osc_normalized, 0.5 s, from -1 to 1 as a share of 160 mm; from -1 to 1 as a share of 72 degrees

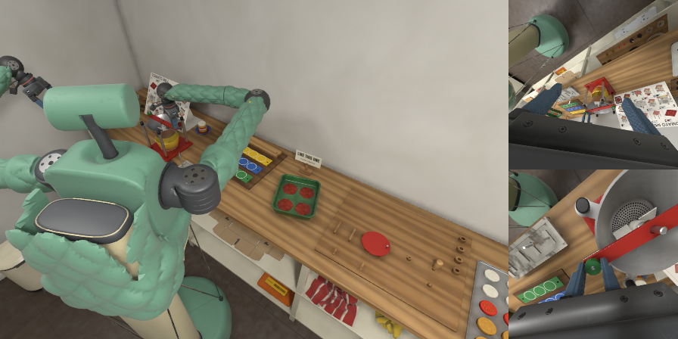R 706 150 219, 0 0 -100, 73 69 0, 28. L 519 640 423, 12 -41 -90, 96 29 0, 110. Base. Camera -454 -516 1098, 70 13 -70, 17 -99 -1

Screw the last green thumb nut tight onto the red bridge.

[0.004, 0.003, -0.001, -0.001, -0.001, -0.786, 0.61, 0.000, 0.000, 0.000, 0.000, 0.000, 0.000, -1.00, 0.000, 0.000, 0.000]
